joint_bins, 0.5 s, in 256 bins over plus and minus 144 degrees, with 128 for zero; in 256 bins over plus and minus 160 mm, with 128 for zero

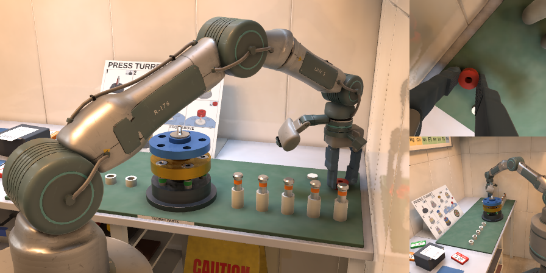R joints 20 59 58 0 63 -64, 708 -252 32, 0 0 -100, -70 72 0, 36. Torso joints 44. Base. Camera -405 -563 556, 80 50 -34, 53 -85 -1

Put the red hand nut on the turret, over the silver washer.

127 120 128 128 135 108 75 128 128 128 128
